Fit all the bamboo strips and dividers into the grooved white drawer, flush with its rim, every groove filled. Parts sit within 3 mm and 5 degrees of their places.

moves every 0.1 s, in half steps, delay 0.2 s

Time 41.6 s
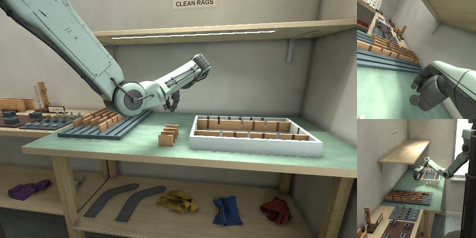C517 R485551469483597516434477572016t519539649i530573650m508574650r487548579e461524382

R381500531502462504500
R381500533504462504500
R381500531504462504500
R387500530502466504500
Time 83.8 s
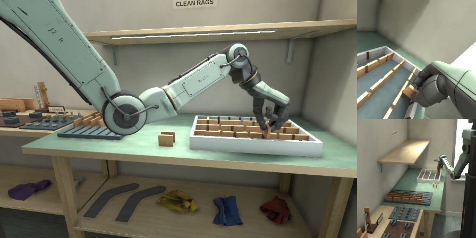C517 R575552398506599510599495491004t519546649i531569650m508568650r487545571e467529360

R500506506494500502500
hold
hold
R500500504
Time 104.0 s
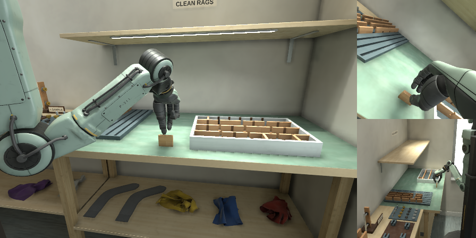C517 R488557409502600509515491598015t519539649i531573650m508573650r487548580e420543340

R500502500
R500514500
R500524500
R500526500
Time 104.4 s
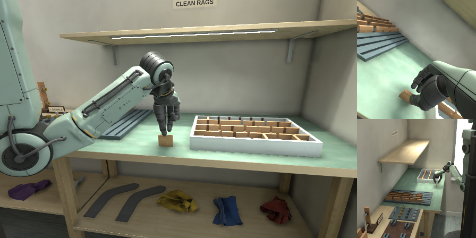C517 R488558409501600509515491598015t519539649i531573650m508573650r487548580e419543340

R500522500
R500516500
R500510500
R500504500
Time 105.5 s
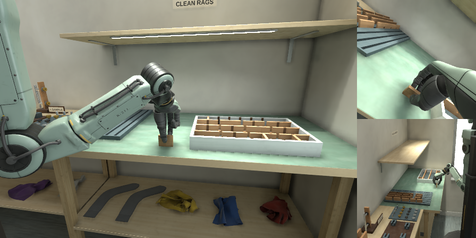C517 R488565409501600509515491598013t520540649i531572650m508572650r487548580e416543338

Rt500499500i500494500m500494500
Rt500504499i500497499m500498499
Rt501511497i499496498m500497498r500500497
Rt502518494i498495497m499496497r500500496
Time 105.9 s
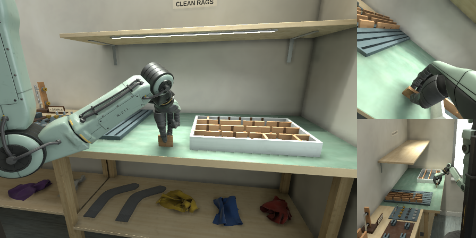C517 R488564409501600509515491598006t519541649i531566651m508566651r487548580e416543338

Rt502517494i498494497m499494496
Rt502516495i498491497m499492496r500500496
hold
Rr500500497
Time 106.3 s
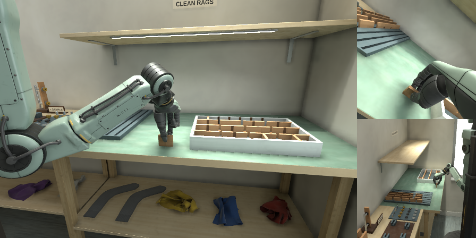C517 R488565409501600509515491598004t520545648i531568650m508568650r487548576e416543338

Rr500500497
Rr500497499
Rr500497499
hold
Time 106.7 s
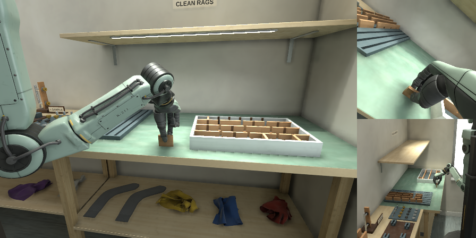C517 R488565409501600509515491598004t519544649i531567650m508567650r487548572e416543338

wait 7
R500496500
R500490500
R500482500
R500474500
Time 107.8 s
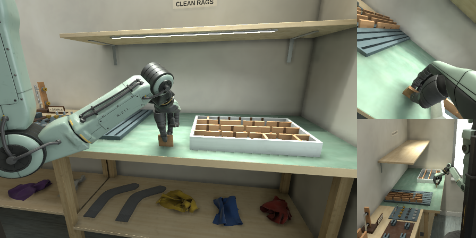C517 R488564409501600509515491598004t519544649i531567650m508567650r487546571e417543338

R500468500
R500464500
R500464500
R502464502502502500500
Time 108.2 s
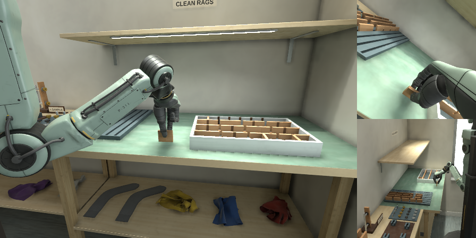C517 R488559409502600509515491598004t519544649i531567650m508567650r487546571e419543339

R512462508502508500500
R527460517500516500500
R553474536498532498500
R574490553498548496500
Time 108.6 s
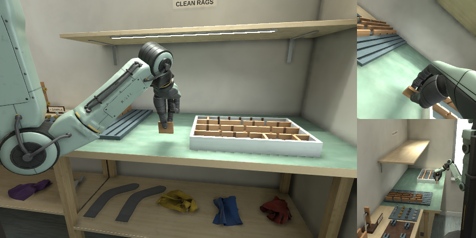C517 R489550410502599510518490598004t519544649i531567650m508567650r487546571e423543341

R584498559498554496500
R588500561498556496500
R590500563498558496500
R590500563498560494500
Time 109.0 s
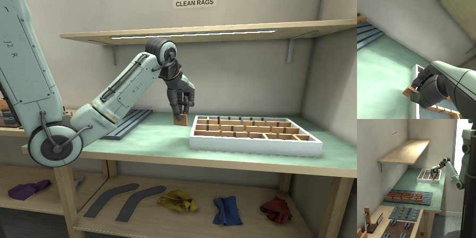C517 R504547420506600507548491587004t519544649i531567650m508567650r487546571e432542348

R590500563498558494500
R590500563496556494500
R584500561496554496500
R580500557498552496500
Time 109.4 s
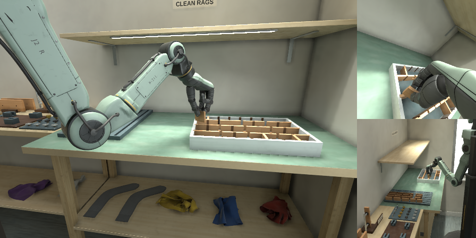C517 R524547434509600501581492558004t519544649i531567650m508567650r487546571e444538362

R572500551498546496500
R562500542496540496500
R559500540496536498500
R555500538498534498500
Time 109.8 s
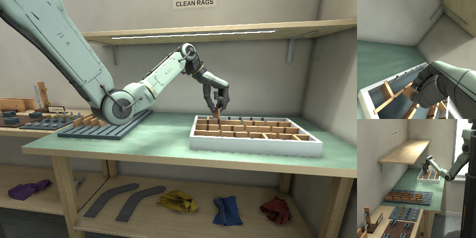C517 R542547446510599495597492523004t519544649i531567650m508567650r487546571e455528380

R551502534498532498500
R541506528498526498500
R531512521500518498500
R518512513500510498500
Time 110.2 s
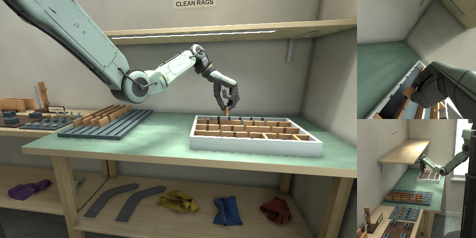C517 R554547454508599490600492496004t519544649i531567650m508567650r487546571e465515393

R508506504
R500502500500502500500
hold
hold
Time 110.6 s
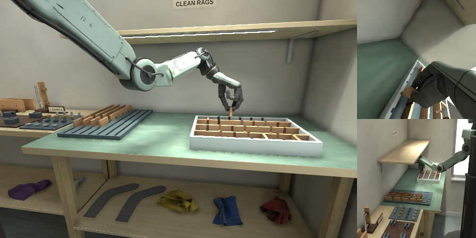C517 R559549457508599488599491487004t519544649i531567650m508567650r487546571e469508398

R502504500502506504500
R504506500502510508500
R504506500502508506500
R500508498
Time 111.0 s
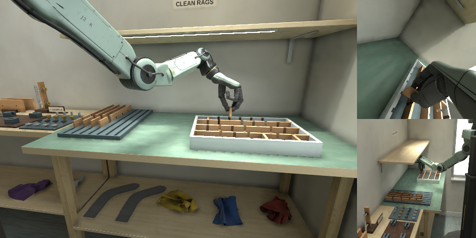C517 R559549457506599489598492484004t519544649i531567650m508567650r487546571e470507399

R500506500
R500506500
R500504504
R500504506
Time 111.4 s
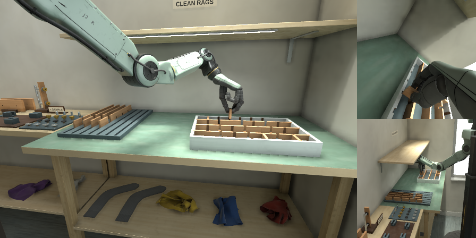C517 R559551457503599490598495481004t519544649i531567650m508567650r487546571e471505400

R500504502506500498500
R500504496512500498500
R498506492514500499500
R498508492512500496500
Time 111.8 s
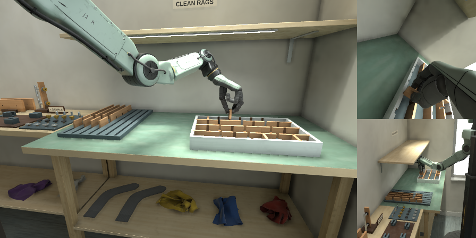C517 R559552458504600491598495481004t519544649i531567650m508567650r487546571e471506399

R500506494506500498500
hold
hold
hold
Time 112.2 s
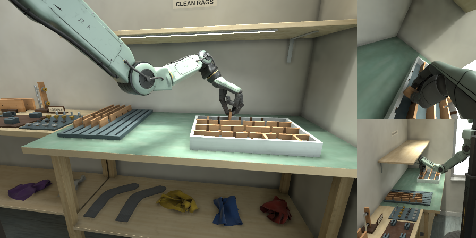C517 R559553456505600499598495480004t519544649i531567650m508567650r487546571e469511395

hold
hold
R498510500
R498520498502502498500
R500526498
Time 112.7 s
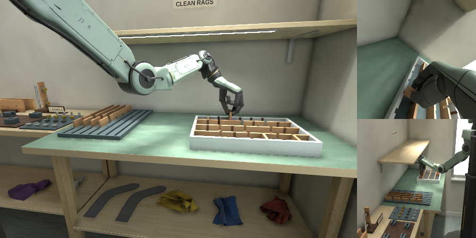C517 R559553456505600499598495480004t519544649i531567650m508567650r487546571e469511395

R500526500
R500524500
R500522500
R500518500
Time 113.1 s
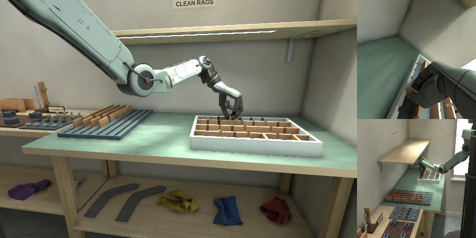C517 R559559456506600500598494479004t519544649i531566650m508567650r487546571e468512394

R500514500
hold
hold
Rt502512497i499494498m500494498
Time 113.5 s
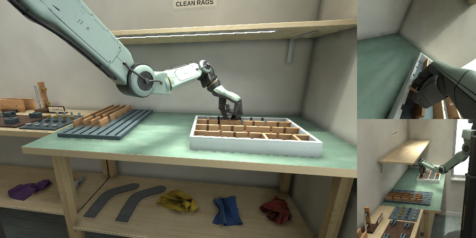C517 R559563456506600500598494479004t519544649i531566650m508567650r487546571e468512394

Rt501504499i500498499m500498499
R500498500t500499500i500501500m500501500
hold
Rt500499500i500501500m500501500
R500498500i500501500
R500494500t500497500i500503500m500503500
R500488500t500495500i500506500m500504500r500501503
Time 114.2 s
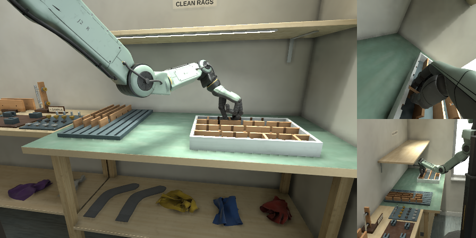C517 R559563456506600500598494479007t519542649i531568651m508569650r487546571e468512394

R500468500t500497500i500505500r500502505
R496450500500496500500i500503500r500501505
R476450507500484500500r500502505
R451466514500470498500
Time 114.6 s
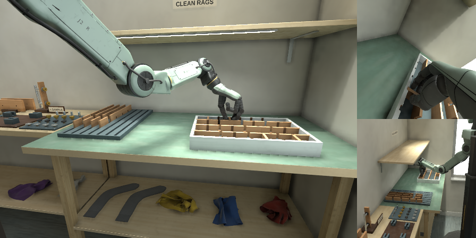C517 R559559456506600500598494479016t519538649i531573650m508573650r487546574e468512394

R429482521498456498500i500499500
R415494525498446498500
R409500527500442498500r500500501
R407502526502442498500
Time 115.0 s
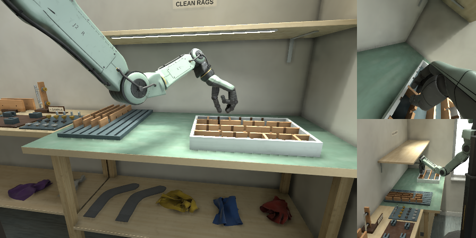C517 R549551459507600501600493501016t519538649i531574650m508573650r487548579e462519390

R409502529502442500500
R409502529500442500500
R407502528502440500500
R407502526502440500500
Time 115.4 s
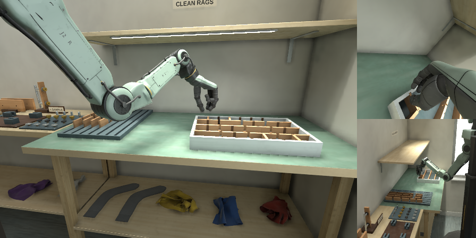C517 R529550466508600505589491544016t519538649i531573650m508573650r487548580e451528382

R409502527502442500500
R409502529502442500500
R409504529502440500500
R409502529504440502500
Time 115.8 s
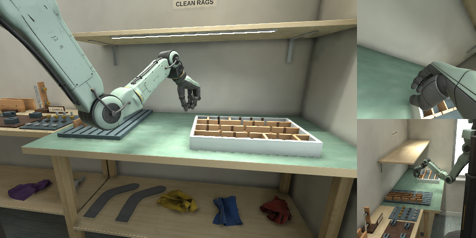C517 R509550472507599509561489578016t519538649i531573650m508573650r487548580e445533377

R409502529504442502500
R409502529502442502500
R409502529502440502500
R409502529502440502500
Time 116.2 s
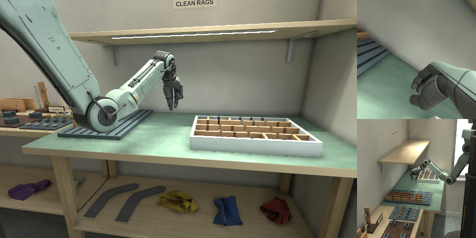C517 R488550479503599513521487597016t519538649i531573650m508573650r487548580e443534376

R409502529504442502500
R409500529504442504500
R409500529502440504500
R411500531502440504500
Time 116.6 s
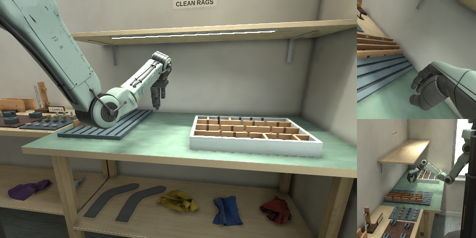C517 R468551485497599515476485596016t519538649i531573650m508573650r487548580e442532380

R409502531502440504500
R409502531502442504500
R409500531500442504500
R411500531500442504500
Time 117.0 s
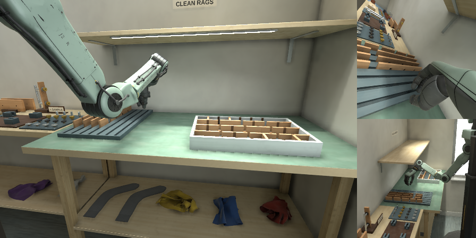C517 R448551491489599513436483575016t519538649i531573650m508573650r487548580e443527390

R415500529502444504500
R419500527502448504500
R429504523502456502500
R445510518500466502500
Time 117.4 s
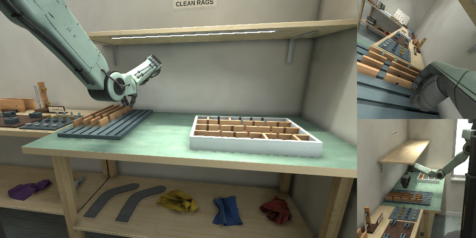C517 R428551498483598508410481540016t519538649i531573650m508573650r487548580e441516406

R468520509500478502500
R486524503
R496516500500498500500
R500504500
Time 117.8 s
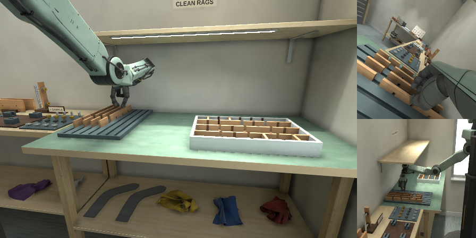C517 R415553502480598503403480515016t519538649i531573650m508573650r487548580e437505417

hold
hold
R502512500
R502524500
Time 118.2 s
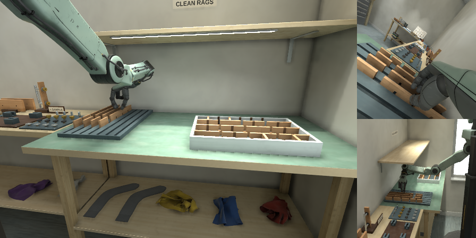C517 R415556502480598503403480514016t519538649i531573650m508573650r487548580e437504418

R500524500
R500520500
R500514500
R500508500
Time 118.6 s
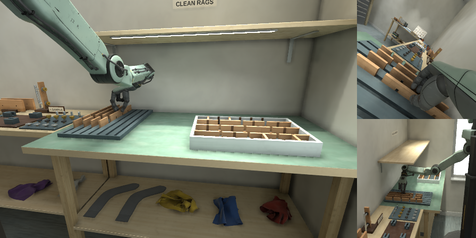C517 R415560502480598503403480514016t519538649i531573650m508573650r487548580e437504418

R500504498
hold
hold
hold
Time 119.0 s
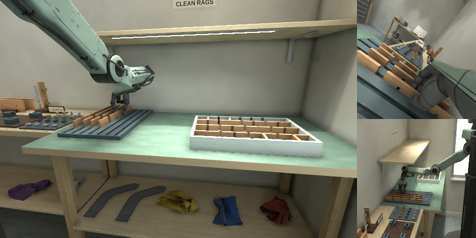C517 R415562502480598503403480514016t519538649i531573650m508573650r487548580e437504418

Rt500505500i500495500m500495500
Rt500506500i500493500m500494500
Rt500506499i500493499m500494499
Rt500506499i500493499m500494499
Rt501505499i499496499m500497499
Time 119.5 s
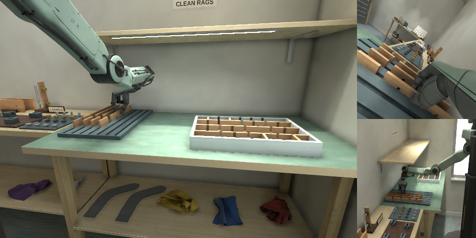C517 R415562502480598503403480514007t519542649i531568651m508569651r487548580e437504418

Rt502513496i498494498m499495498r500500497
Rt502521493i498491496m499492496r500500496
Rt503523492i498490496m499491495
Ri498489496m499490495r500500496
